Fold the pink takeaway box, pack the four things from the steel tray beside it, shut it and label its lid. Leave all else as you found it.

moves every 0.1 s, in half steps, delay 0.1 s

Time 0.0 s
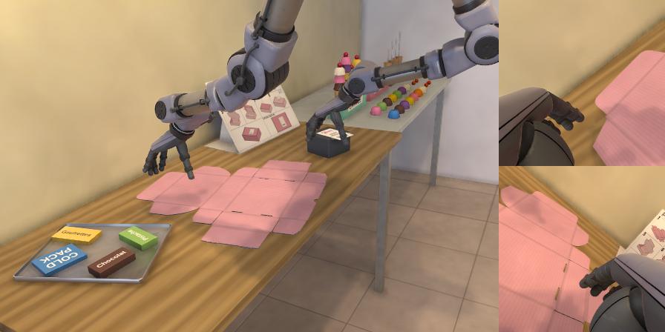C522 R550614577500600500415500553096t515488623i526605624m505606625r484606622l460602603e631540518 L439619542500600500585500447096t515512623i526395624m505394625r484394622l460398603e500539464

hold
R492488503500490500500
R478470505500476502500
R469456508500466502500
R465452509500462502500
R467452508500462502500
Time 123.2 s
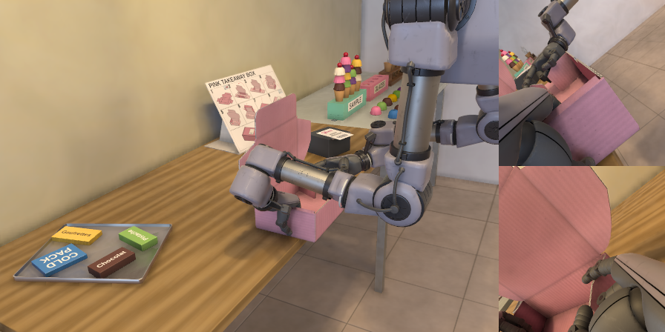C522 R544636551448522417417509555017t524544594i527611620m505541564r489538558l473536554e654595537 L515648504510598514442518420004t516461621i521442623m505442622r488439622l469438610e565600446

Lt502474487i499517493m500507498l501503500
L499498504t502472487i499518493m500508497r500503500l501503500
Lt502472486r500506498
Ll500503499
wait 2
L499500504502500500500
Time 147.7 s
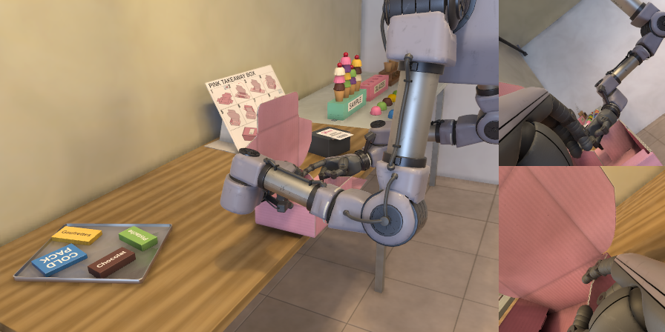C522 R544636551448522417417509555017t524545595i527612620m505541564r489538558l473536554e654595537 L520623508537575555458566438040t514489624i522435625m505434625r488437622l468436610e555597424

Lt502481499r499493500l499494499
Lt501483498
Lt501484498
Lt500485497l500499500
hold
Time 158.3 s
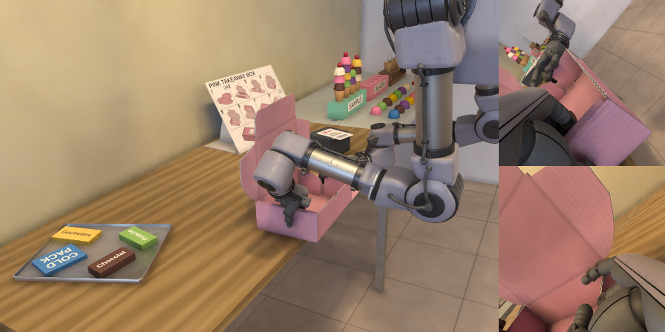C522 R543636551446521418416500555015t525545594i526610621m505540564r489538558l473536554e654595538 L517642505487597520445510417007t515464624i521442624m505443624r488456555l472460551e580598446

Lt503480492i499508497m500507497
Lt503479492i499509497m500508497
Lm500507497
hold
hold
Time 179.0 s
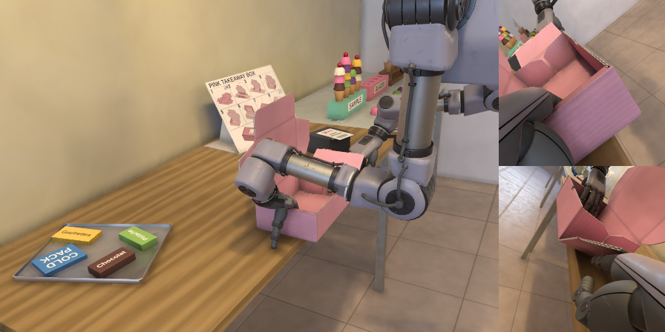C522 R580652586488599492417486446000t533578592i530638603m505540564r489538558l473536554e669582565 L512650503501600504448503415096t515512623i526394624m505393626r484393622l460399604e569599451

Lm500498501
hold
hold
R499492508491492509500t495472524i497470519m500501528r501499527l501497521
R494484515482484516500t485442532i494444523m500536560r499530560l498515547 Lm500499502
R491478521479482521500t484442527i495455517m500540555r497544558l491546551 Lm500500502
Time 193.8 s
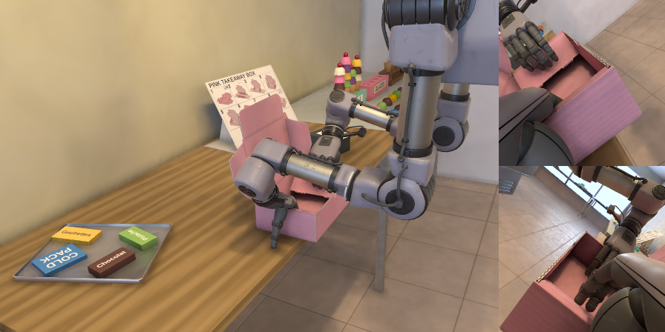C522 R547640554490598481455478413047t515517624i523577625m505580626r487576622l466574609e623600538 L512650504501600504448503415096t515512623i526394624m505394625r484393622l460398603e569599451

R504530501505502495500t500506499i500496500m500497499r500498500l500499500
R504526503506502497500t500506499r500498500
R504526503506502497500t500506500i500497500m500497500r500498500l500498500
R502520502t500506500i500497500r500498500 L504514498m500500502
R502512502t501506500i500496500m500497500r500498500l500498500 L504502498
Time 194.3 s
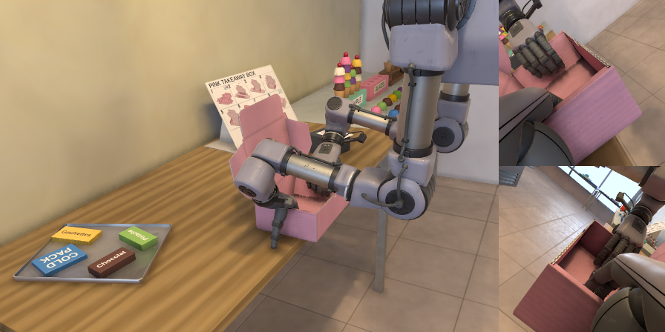C522 R547646555493599485454484413038t515522623i523573625m505576625r487572621l467573609e622600536 L512650504501600504448503415096t515512623i526394624m505394625r484393622l460398603e569599451

Rt501507499i500495500m500497500r500498500l501498500 L504500499
R502508498t500508499i500494500m500496500r500497500l501497500 L504502498
Rt500509498i500493499m500496499r500497500 Lm500499500
R500506498t501510498i500493499r500497500l501497500
Rt501512498i500494499m500497500
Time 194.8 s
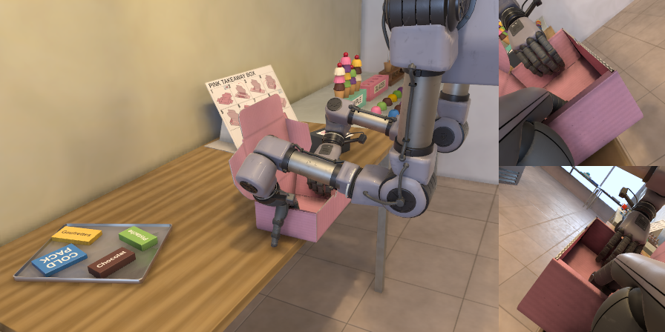C522 R548647556493599486454484413027t515527623i522568624m505571624r487568621l467569609e622600536 L512649504499600500449500414096t515512623i526394624m505394626r484393622l460398603e570599453

R498504496498500502500t501512498i500494499m500497500r500498500 Lm500499499
R499504496496500502500t501513497i500492499m500497500r500498500l500498500
R500504498494498503500t502515496i499491498m500497499r500497500l500498500 Lm500499499
R500506500494498503500t502517495i499490497m500496499r500497499l500498500
R502506502t502518495i499489497r500497499l500498500 Lm500499500
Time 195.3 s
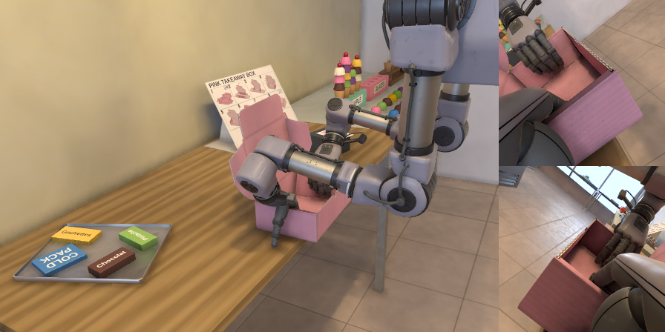C522 R548647556492598484455482413025t515529623i522568625m505568624r487566622l468566609e622600537 L512649504499600500449499414096t515512623i526394624m505394625r484393622l460398603e570599453

R502506504t502518495i499488497m500496499r500496499
R502506504t502518495i499487497
R505506505t502519494i499486496m500495498 Lm500500501
R505508505t502520494i499485496m500494498
R505508507 Lm500501501
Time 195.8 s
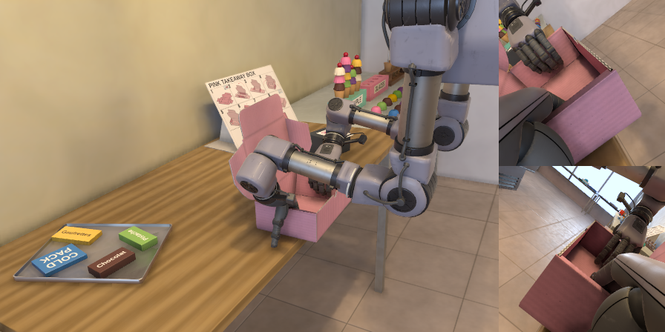C522 R548647557491598483455481413023t515531623i522569625m505569625r487567622l468565609e623600539 L512649503499600499449499414096t515512623i526394624m505392625r484393622l460398603e570599453

R505508509t502521493i499483495m500493498r500494498l500498500
hold
Rt502521492i499481494m500491497 Lm500502501
Rt502522492i499480494 Lm500503501
Rt502523491
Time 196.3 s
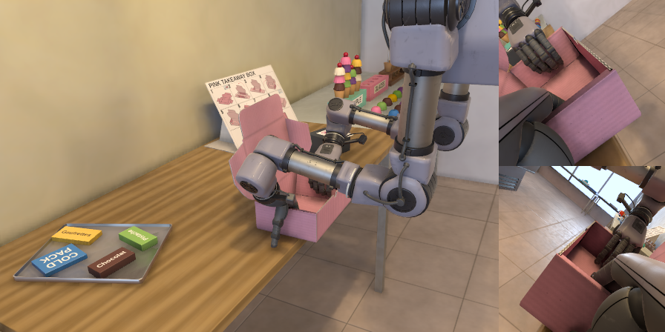C522 R548647557491598482455480413022t515532623i522569625m505569625r487568622l468565609e623600540 L512649503499600499449499414096t515512623i526394624m505392625r484393622l460398603e570599453

hold
Rt503525490i498479493m500490497 Lm500503500
Lm500504500
Rt503526489i498478492m500490496r500493498l500497500
Lm500504501
Rt503528488i498477492m500489496l500498499
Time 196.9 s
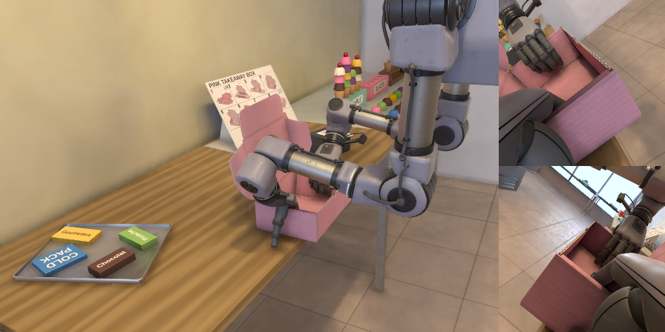C522 R549647557491598482455480413021t515533623i522569625m505568624r487567622l468565609e624600540 L512649503499600499449499414096t515512623i526394624m505393625r484393622l460398603e570599453

Rl500499499
hold
hold
Lm500505501
hold
Lm500505502
hold
hold
Lm500505501
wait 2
Rt503527488r500492497l499498500
Rl499498500
Rt503527489l499498500
Rr500493498l499498500
Rl499498500
Rl499498500 Lm500506501
Rl499498500
Rl499497500
Rl499497500
Rl499497499
Rl499498499
Rl499498500
Rl499498500
Rt503526489l499498500
Rl499497499
Rm500489496l499497500
Rl498498500
Rl498498500
Rl499497499
Rl498497499
Rl498498500
Rl498498500
Rl498498500
Rt503526490i499478493l498498500
Rl498498500
Rl498498500
Rl498497500 Lm500506500
Rl498497499
Rl498497499
Rl498497500
Rt502518493i499484495m500492497r500495498l499498500 Lm500504501
Rt500505498i500495499m500498499r500498500l500499500
Rt500499500i500501500m500501500r500501500l500501500 Lm500504502
Lm500503502
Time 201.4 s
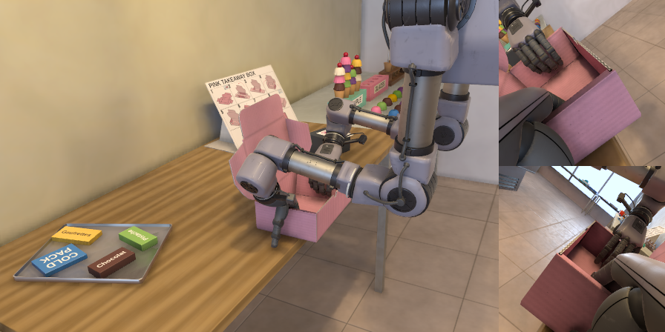C522 R549647557491598482455480413023t515532623i523570625m505570624r487568622l468565609e623600540 L512649503499600499449499414096t515512623i526394624m505395625r484393622l460398603e570599453

Rt500499500l500501500
R504506503t500499500i500499500m500499500r500500499
R502506502502502498500t500497500i500501500m500501500r500502500l500502500 Lm500502501
R499504494504502498500m500502500
R494502489506502497500l500502500 Lm500501501
R494500489504502498500
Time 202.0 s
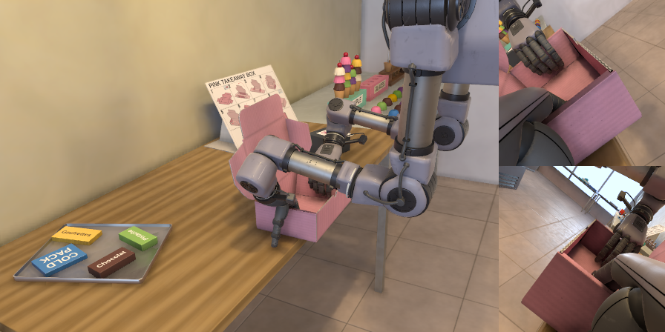C522 R549648557491598484455481413029t515529623i523573625m505572624r487571622l467568609e623600539 L512649503499600500449499414096t515512623i526394624m505396626r484393622l460398603e570599453

Lm500499500
Rt500497501m500500501l499503500
Rt500499501i500499500m500501501r500498500l500501500 Lm500499500
Rt501505500i500496500m500499500r500497500l500499500
Rt501516497i499492499m500496499 L502504500m500499500
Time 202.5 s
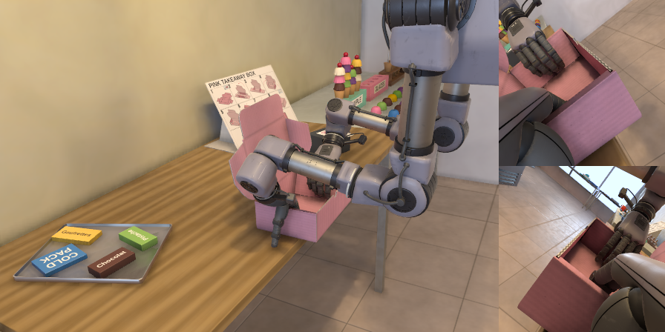C522 R548647556492599485454483413034t515524624i523573625m505574625r487571622l467571609e622600536 L512649503499600500449499414096t515512623i526394624m505395625r484393622l460398603e570599453

R502500500498498502500t503528491i499486497m500493498 Lm500499500
R502498500494498503500t504535484i499482494m500491497 Lm500498500
R500496500t504533485
R498496500t504533485i498480494m500492498r500497500l501497500 Lm500496500
R500498502m500491498r501494498 Lm500495500
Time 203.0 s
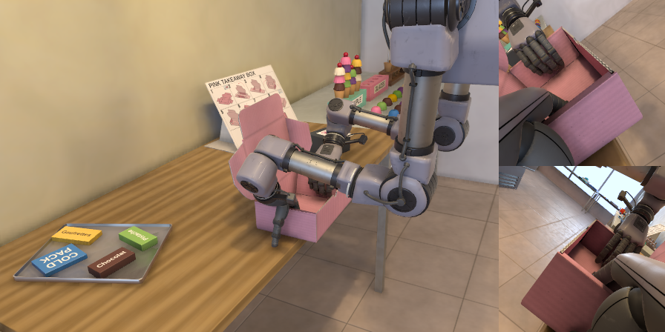C522 R549647557491598483455481413022t515532623i522569625m505569624r487569622l467569609e623600538 L513649504499600500449499414096t515512623i526394624m505397625r484393622l460398603e570599453

R500498502
R502498504 Lm500495500
R503498506
R503500508
hold
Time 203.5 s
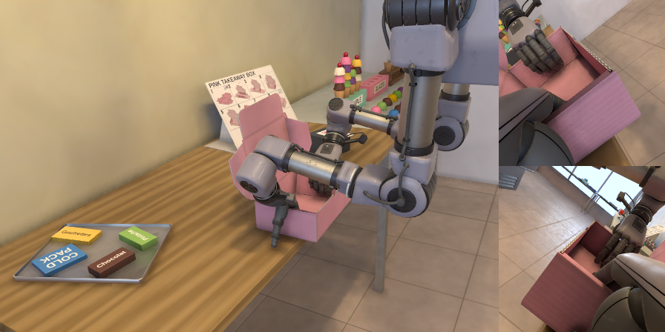C522 R549647557491598483455481413022t515532623i522569625m505569625r487568621l468566609e624600539 L512649503499600500449499414096t515512623i526394624m505394625r484393622l460398603e570599453

Rr500496499l500498500 Lm500497501
R504498503
hold
hold
Lm500498500
hold
Lm500498499
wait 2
Rm500490496r500495499l500498500 Lm500499500
hold
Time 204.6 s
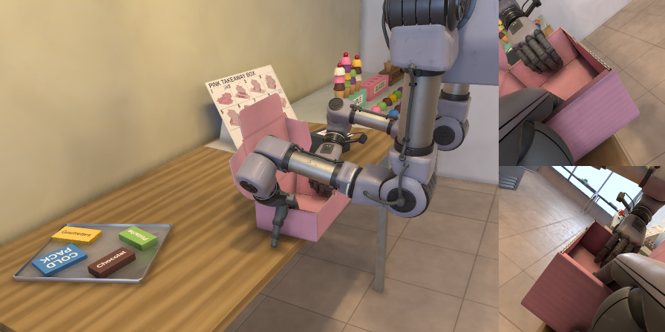C522 R549647558491598483455480413022t515532623i522569625m505569625r487568622l468566610e624600540 L512649503499600499449499414096t515512623i526394624m505393625r484393622l460398603e570599453

Rt504527488i499482494m500492497r500496499l500498500
Rt502512496i499492498m500496499r500498499l500499500
Rt500499500i500501500m500500501r500501500l500501500
Rm500501500 Lm500500501
Rr500501500l500501500
Rt500500499i500501500m500501500r500501500l500501500
R502500502t500498500i500501500m500502500r500502500l499502500
R499500496506502497500
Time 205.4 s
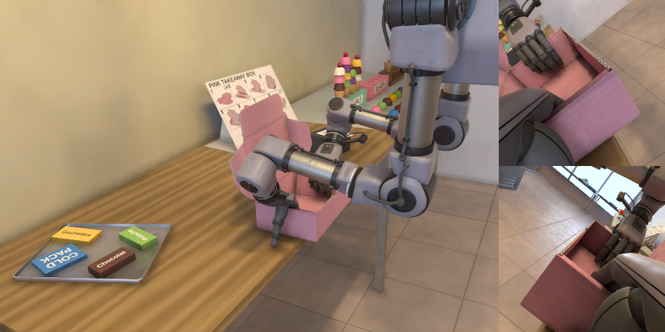C522 R549647558491598483455481413028t515530623i523573626m505572625r487571622l468568610e624600540 L512649503499600500449499414096t515512623i526394624m505393626r484393622l460398603e570599453

R494502489513504492500t500499500m500501499
R492506485517506490500m500500499 Lm500499500
R493510489517506492500
R497510492511504494500t501497502i500499500m500499501r500499500l499502500
Rt501499501i500497500m500501501r500497500l500501500 Lm500499500
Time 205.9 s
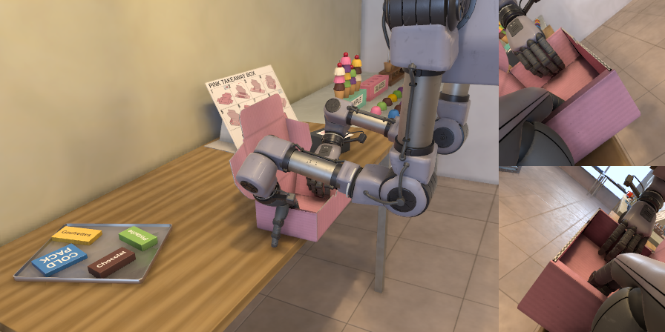C522 R548648556496600494451493413032t515526623i523573626m505573624r487572622l467569610e620599531 L512649504499600500449499414096t515512623i526394624m505394625r484393622l460398603e570599453

Rt501507499i500494499m500499500r500496500l500499500
Rt501516496i499493498m500497499
Rt501513497i500496499m500498499
R500502498500500500500t502516496i500495499m500498500
R498500496t503526491i499489497m500496499
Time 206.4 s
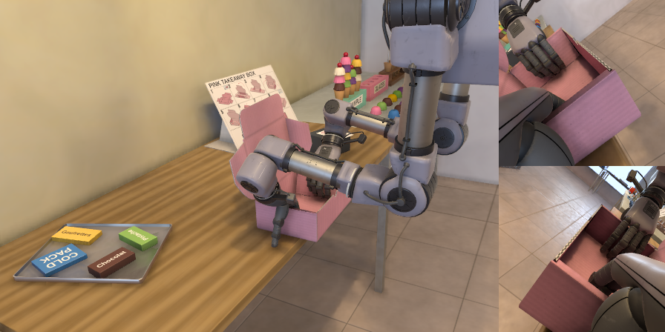C522 R548649556497600496450495413028t514527624i522569625m505571624r487568622l467569610e619599530 L513649504499600500449499414096t515512623i526394624m505395625r484393622l460398603e570599453

Rt504534485i499484495m500493498 Lm500498500
R498500496496500502500r500494498
R498500498494498503500t505535485i499482495m500492498l501497500 Lm500497500
R498498498493498505500
R500498500491496505500
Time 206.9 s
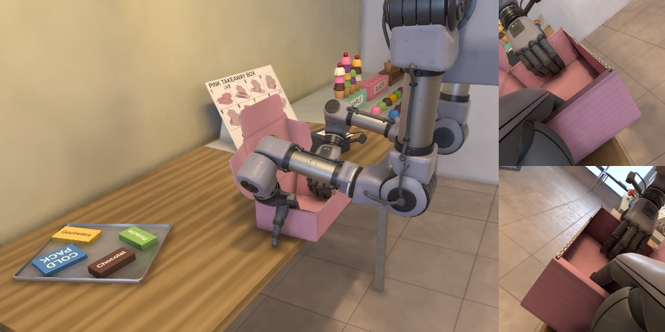C522 R548649557497600494451493413023t514530623i522568625m505568624r487567621l468567610e619599531 L513649504499600500449499414096t515512623i526394624m505395625r484393622l460398603e570599453

R500496502489496507500 Lm500497500
R500496502487496508500t504532485i499482494r500495499
R500496502489496507500
R500498502489498506500
R500498502491498505500t503529487m500493497r500494498
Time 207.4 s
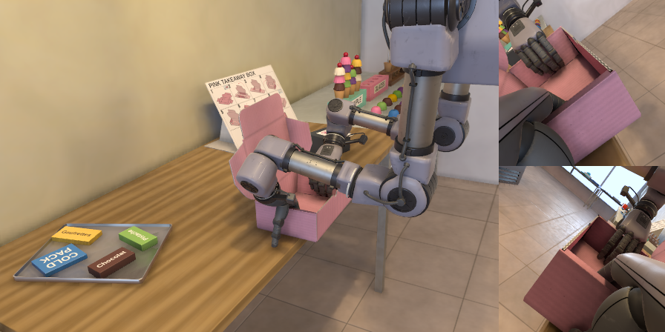C522 R549648558492599486454484413018t515534622i522568625m505568624r487567622l468566610e623600537 L512649503499600500449499414096t515512623i526394624m505394625r484393622l460398603e570599453

R500498502 Lm500497500
R500498502496498502500
hold
Rt503526488i499481493m500492497r500493498
Lm500497501
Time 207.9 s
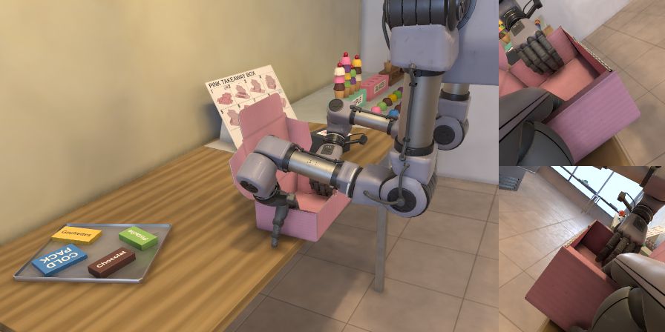C522 R549648558491598482455480413016t515536622i522567625m505567624r488566622l468566610e624599541 L512649503499600500449499414096t515512623i526394624m505394625r484393622l460398603e570599453

hold
hold
hold
R497498494506502497500t502520492i499486496m500495498r500495499
R495498491513506494500t501508497i500495498m500498499r500498500 Lm500496500
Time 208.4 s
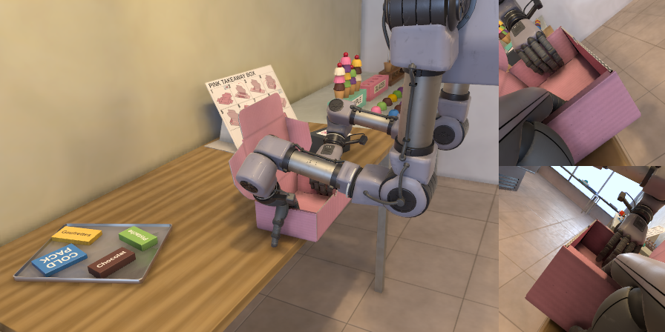C522 R549648558491598482455480413014t515537621i522566625m505566624r488565621l468566610e624599541 L512649503499600500449500414096t515512623i526394624m505394626r484393622l460398603e570599453

R493502489517506492500t500499500i500501500m500501500r500501500
R493504489517506490500l500501500 Lm500496499
R493504493511504493500t500502499i500502500m500502500r500502500l500502500 Lm500496499
Rt500503499i500502500m500502500r500502500
Rm500501500
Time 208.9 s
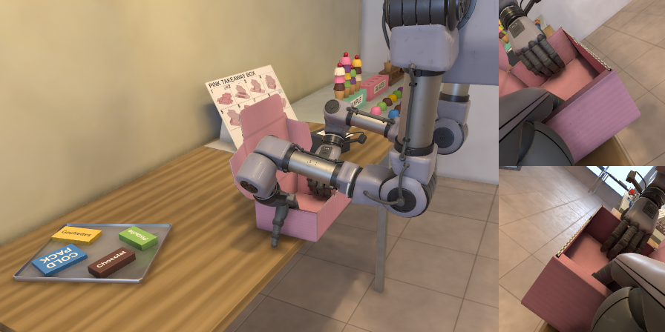C522 R548649557498600495450495413022t515531623i522567624m505567624r488566621l468567610e619599531 L512649503499600500449499414096t515512623i526394624m505393625r484393622l460398603e570599453

Rt500505498i500499500m500499500l500501500
Lm500498500
Rt500495502i500500501m500500502r500498500l501496500
R498500496i500498501m500498501r500495500l501494500
Rt500495502m500497501l501494500 Lm500499500
R502498502498500502500i500495500m500495500r500495500l501494500
R505498505496498502500i500495500m500495500r500495500l501494500
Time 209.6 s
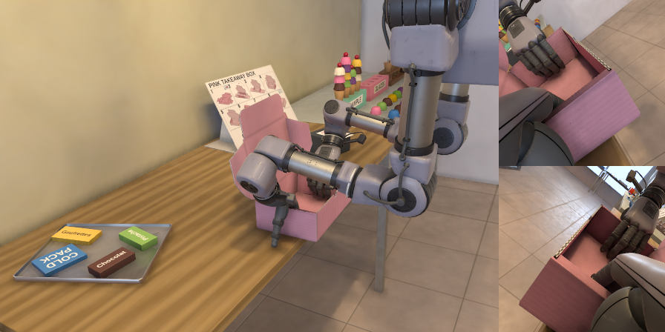C522 R548649557497600495450494413025t515526624i522565625m505565625r488563621l469563610e619599531 L512649503499600499449499414096t515512623i526394624m505392625r484393622l460398603e570599453

R505500507492498503500i500495500m500495500r500495500l501493500 Lm500501500
R505500505491498505500i500495500m500495500r500498500l501493499
R505498507491498505500i499494500m500498500r500501500l500499499 Lm500502501
R507498507493496505500t500502500i500498500r500499500l500499499 Lm500504501
R505498507492498503500t501510498i500496498m500498499l500498499
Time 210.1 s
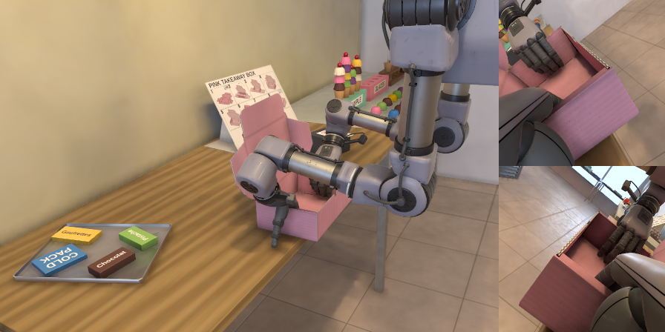C522 R549648557494599489452487413019t515525625i522559626m505559626r488559622l470556610e622600536 L512649503499600499449499414096t515512623i526394624m505390624r484393622l460398603e570599453

R505500505494498503500t502523493i499489495m500494497r500497499l500499500 Lm500506502
Rt504534486i499482492m500490495r500495498l500498499 Lm500507502l499497499
Rt504536484i498479491m500489495r500494498l500497499 Lm500507502l500500501
Rt504536484i498478491m500488495l500496499 Lm500508501
R500498502i498478490l500497499
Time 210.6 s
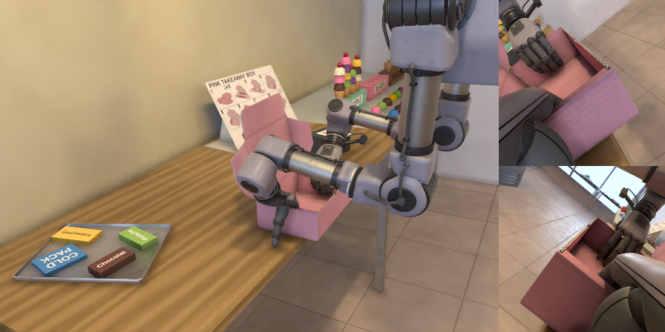C522 R549648558492599485454483413014t515530623i521559625m505559625r488558622l470557609e623600539 L513649504499600500449499414096t515512623i526394624m505390625r484393622l460396602e570599454

Rr500494498l500497499 Lm500508501
Rl500497499 Lm500507502
Lm500507502
R500500500 Lm500507502l500498499
hold
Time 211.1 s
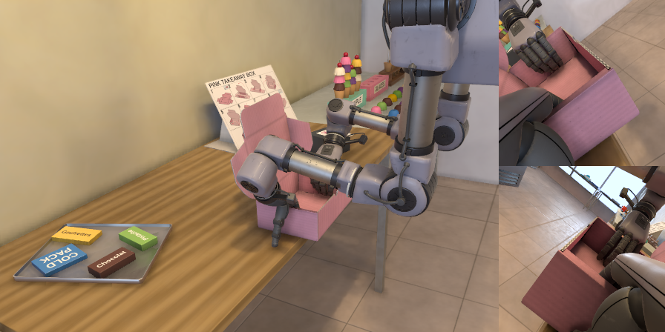C522 R549648558492599485454483413011t515532623i521557625m505557625r488556621l470556609e623600539 L513649504499600500449499414096t515512623i526394624m505393625r484393622l461399604e570599454

Ll499497499
R498500498 Lm500507501l500499500
R498500496 Lm500508501
hold
Rt505534484i498481491l499498500
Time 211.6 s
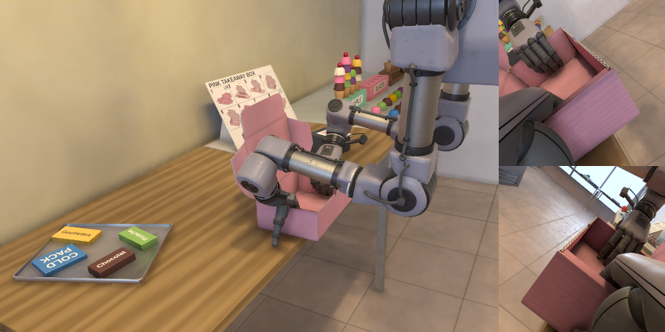C522 R549648558492599485454483413010t515532623i521556625m505556625r488556621l470556609e623600539 L513649504499600500449500414096t515512623i526394624m505394625r484393622l460398603e570599453

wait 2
Rl500497499 Lm500506502
hold
Lm500505502
Ri499482492r500495498l499498499
Ri499485493m500494497l499498500 Lm500503501
Rl499499500
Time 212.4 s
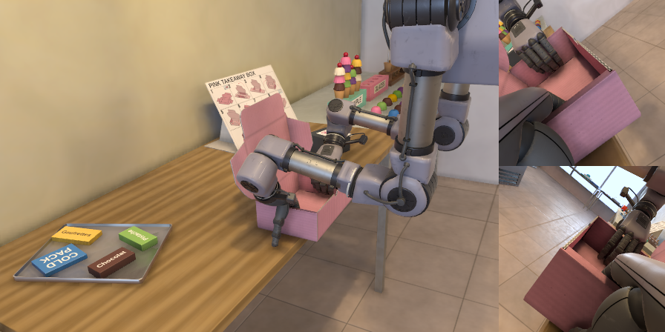C522 R549649559492599485454483413004t515535623i521553624m505553623r489553620l470554608e623600539 L513649504499600500449500414096t515512623i526394624m505397626r484393622l460398603e570599453

Rl499499500 Lm500502500
Rl499498499 Lm500501500
Rl499498499
Rl499498500 Lm500501501
Rl498499500 Lm500500501
Rt505530486l498499500
Rl498498499
Ri499486494l498498499 Lm500499500
Rl498498500
Rl498499500
Rl498499500 Lm500498500
Rl498498499
Rm500495498l498498499
Rl498498500
Rl497499500 Lm500498501
Rl497499500
Rl498498499 Lm500497501
Rl497498500 Lm500497500
Rl497499500
Rl497499500
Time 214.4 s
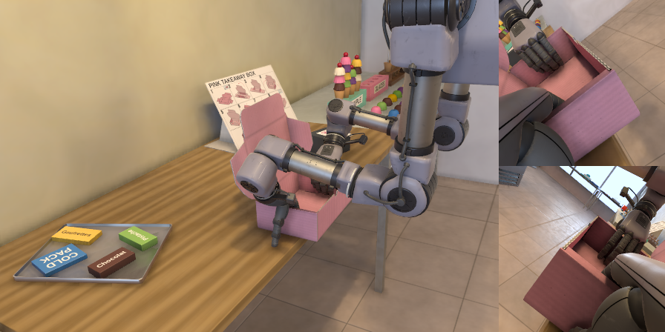C522 R549649558493599485454483413004t515535623i521553624m505553624r489553620l470555608e623600539 L512649503499600500449499414096t515512623i526394624m505394625r484393622l460398603e570599453

Rl497498499 Lm500496500
Rl497498499
Rl497499500
Ri499487494l497499500
Rl497499500 Lm500496499
Rl497498500
Rl497499500 Lm500496499
Rt506530486l497498500 Lm500496500
Rl497498499
Rl497498499
Rl496498500
Rr500497499l496500500
Rl496499500
Rl496498500 Lm500498500
Rl496499500
Rl496499500 Lm500499500
Rt505530486l496498500
Rl496498500
Rr500496498l496498500 Lm500500501
Rl496498499
Rl496498499 Lm500501501
Rr500497499l496498500
R498500496l496500500
R498506496l496499500
R498510496r500496498l496499500 Lm500501500
R498512496t505531485m500495497l499503501
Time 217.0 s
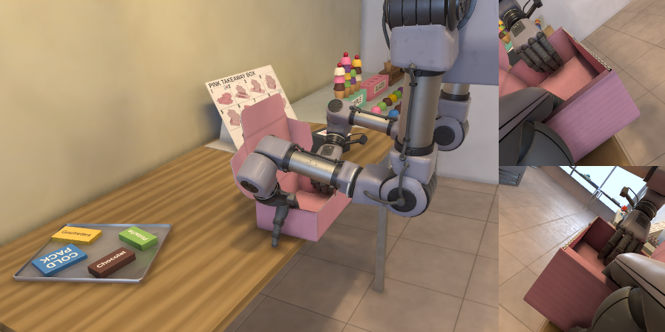C522 R549649558492599485454483413004t515535623i521553624m505553624r489553621l470555608e623600539 L513649504499600500449499414096t515512623i526394624m505393625r484393622l460398603e570599453

R498516496
Lm500501501
Ri499484492m500494497r500498499
hold
hold
hold
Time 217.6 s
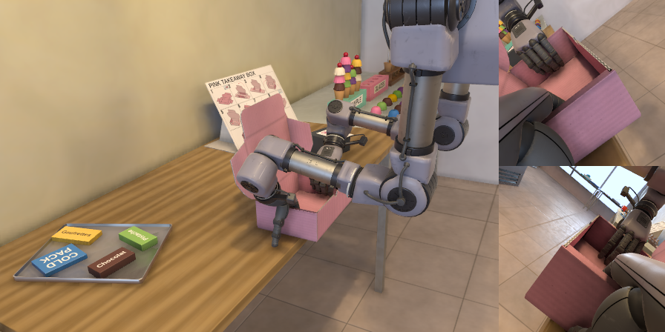C522 R549649559492599485454483413003t515536622i521554624m505554623r489554620l470558609e623599539 L513649504499600500449500414096t515512623i526394624m505394625r484393622l460398603e570599453

hold
R500508498t502516494i499492497m500497499r500499500
R500504500t500499500i500499500m500499500r500499500
R500502502i500501500m500501500r500501500l500501500
R502502502
R502502504t500500499i500501500m500501500r500501500l500502500 Lm500503500
Rt500499500m500501500r500501500
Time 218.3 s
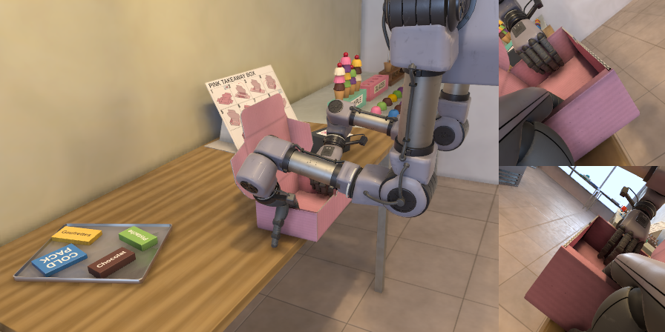C522 R549649559492599485454483413008t515534622i521556624m505556624r488555621l469559609e623600540 L512649503499600500449499414096t515512623i526394624m505392625r484393622l460398603e570599453

Rt500495500i500505500m500505500r500505500l499505500
Rt500491502i501512500m500511500r499513500l498508500 Lm500504501
Rt500489502i502517500m500515501r499511500l498510501
Ri501511500m500510501r499511501l498509501 Lm500505501
Rt499491502i500504501l499505500
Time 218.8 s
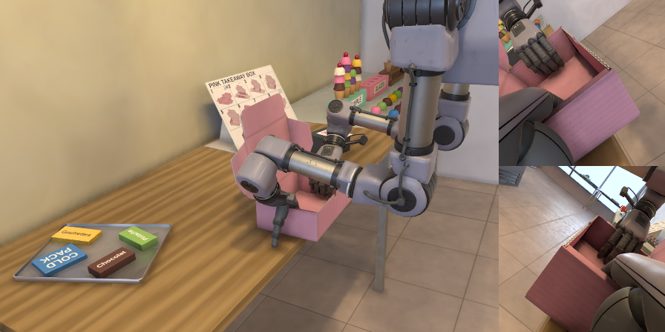C522 R549649559492599485454483413027t516528623i523571625m505569625r487567621l467569609e624600540 L512649504499600499449499414096t515512623i526394624m505392625r484393622l460398603e570599453

Rt499491502
Rt499490501r500501500 Lm500505502
Rt499490501i500499500
Rt499489501
hold
Rt499489502
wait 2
Rt498489501
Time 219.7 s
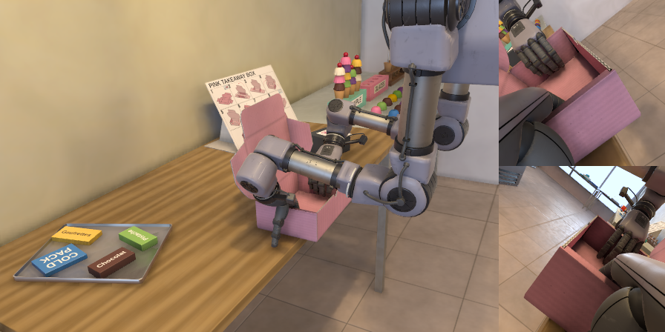C522 R549649559492599485454483413033t516523624i523571626m505571625r487572622l467572609e623600540 L512649504499600500449499414096t515512623i526394624m505393625r484393622l460398603e570599453

hold
hold
Rt498488501
hold
hold
Rt498488500
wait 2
Lm500505500
hold
Rt498491501
hold
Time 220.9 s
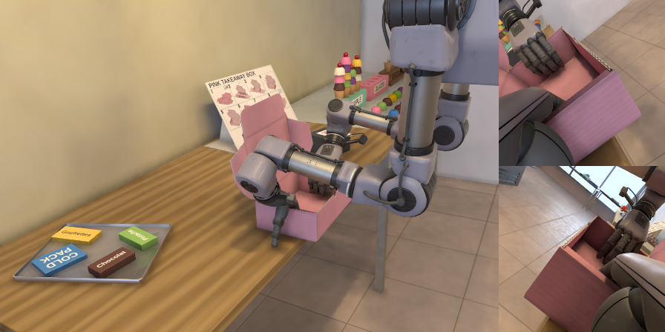C522 R549649559492599485454483413036t515520624i523571626m505571625r487572622l467572609e623600540 L512649504499600500449499414096t515512623i526394624m505394625r484393622l460398603e570599453

Lm500504501
Rt498492501
hold
Lt500497501i500502501m500505501r500501500
R504486499496500502500t498492501 L502498498t500491501i499507501m500506500r500504500l501503502
R504452501493500505500t498493501 L500490500500502500500t500488501i499510501m500508500r501507500l501505503
R503424506489500506500t500502500 L501486504502502500500t500487500i499511500m500510500r501509500l502508504
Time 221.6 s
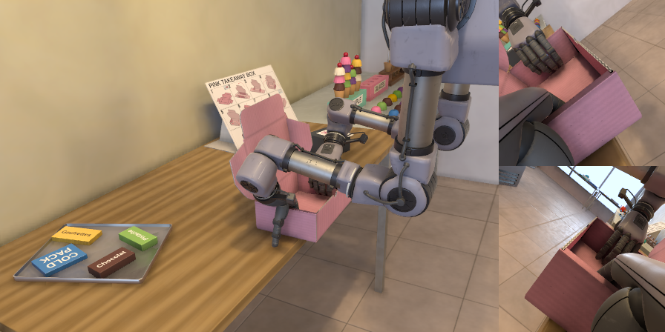C522 R550646559491598484454482413042t513514625i523571626m505571625r487572622l467572609e624600540 L513649503499600499449499414092t515506624i525400626m505399625r484396622l460399604e570599453

R501414506489500506500t501507499 L497484506504502498500t500489500m500510500r501510500l502508504
R501422504485500508500t502508499 L497486506506504497500t500489500i499506499m500511500r501511500l502508503
R500440500481500511500 L497488504508504497500t500489500i499507499m500511500r501511500l502509502
R501462496476500513500 L499488506508504497500t500489500i499509500m500511500r501511500l502509501
R500480488468502516500 L499488506506504497500t500489500i499510500m500511500r501511500l502508500
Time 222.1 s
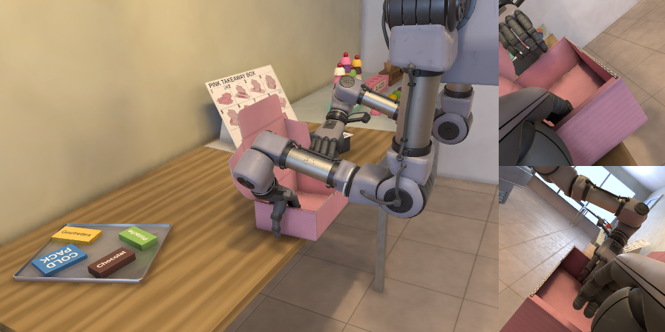C522 R550628559484595472456468416035t515521624i523571626m505571625r487572622l467572609e630598550 L512645505501600504446504416059t515488624i524413625m505415625r486413622l464415610e569599453

R500492484464502517500 L499488506506504497500t500490500i499511500m500511500r501511500l501507499
R500498484464502519500 L499490506508502497500t500491500i499511500m500511500r501511500l502507499
R498502486466502519500 L497488506508502497500t500492500i499511500m500510500r501511500l502508500
R498506488472502516500 L497488506508504497500t500499500i499506500m500505500r500506500l502510500
R499514492481500511500 L497488506508504497500t500498500i500505500m500503500r500505500l501505500
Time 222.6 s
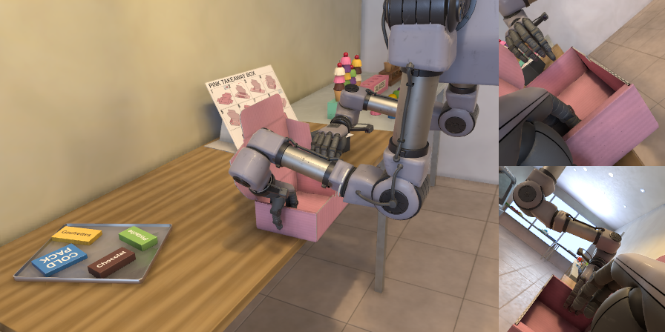C522 R549626555471579446462439431035t515522624i523571626m505571625r487572622l467572609e638596558 L512642507504599510444510418028t515475624i523430625m505432625r487430622l467427610e566599451

R499526496491500505500 L497488506508504497500t500501500i500501500m500500501l501504500
R501536496 L497490506506504497500t501490498i500505499m500503499
R501540496t499492502 L497490504506504497500t500499500i500501500m500501500
R501538494t498486503 L498492502506502497500t500498500i500501500m500501500
Rt497479505 Lt500490497i500505499m500503499r500505500l501505500
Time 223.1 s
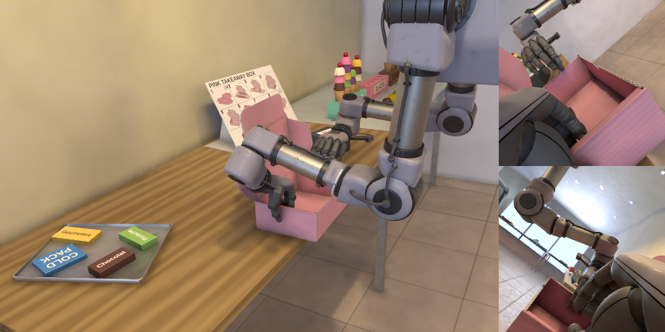C522 R549630555467574442464433435017t517539620i523571626m505571625r487572622l467572609e637596558 L511639510507599516441517421022t516472624i522434625m505435625r487433622l468433610e563599450

Rt497472505 L501498496500500500500t502478493i499511497m500506498r500501500l500500499
Rt497467506 L501500496t500502501i500499501m500499501l500499500
Rt497463505 Lm500498501r500501500l500501500
R498514488t496460505 Li500497502m500501501r501506500l501504500
R496502484t496456504 Li500505500m500505500l501505500
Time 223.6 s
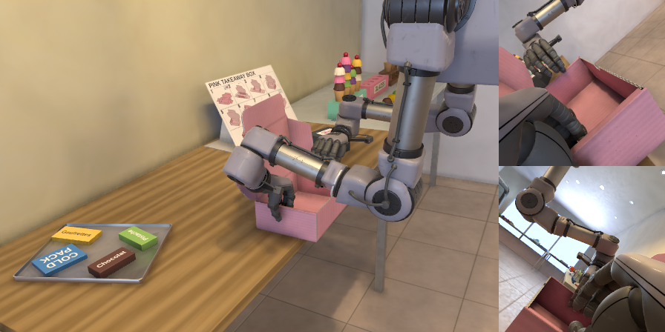C522 R548630555467574442464433435017t517540620i523571626m505571625r487572622l467572609e636596558 L511639509507598517441517421021t515471624i522435626m505436625r488436622l468435609e562599450

R491486477t496454503 Lr501506500l501505500
R486472472t496456500 Li499506500m500505500r501506500l501505500
R489458477t496464498 Li500505500m500505500r501506500l501505500
R499444492 Li499505500m500505500r501506499l501505500
R523440509t498491498 L489500509i500501500m500505500r500502499l501505500
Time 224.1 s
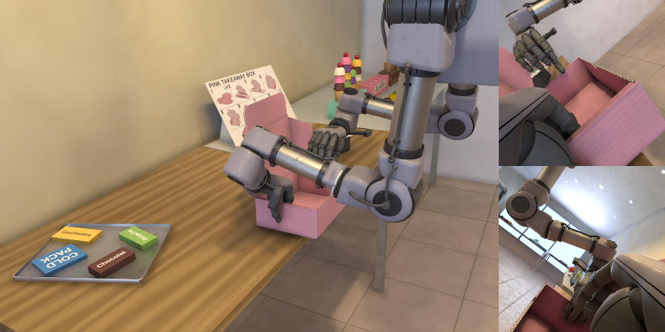C522 R546622549468574442464433435058t513499624i523571626m505571625r487572622l467572609e636597555 L511639509507598516441517421015t515472625i521442626m505443626r489445623l470443609e563599450

R555452521t500499499 L470500518t500492499i500506498m500502499r500504498l501505500
R573468531504500498500t502500500 L453502524t501480494i499513495m500506496r500506497l500503499
R580472540509504493500t504494500 L437502526t503468487i498521491m500512493r501509496l501507498
R577470550518510486500t508486500 L420506524t504468484i498527488m500517492r501513495l502512497
R498500498500500500500t513478502 L500500498500500500500t503481490i498526490m500516494r501512496l501509498
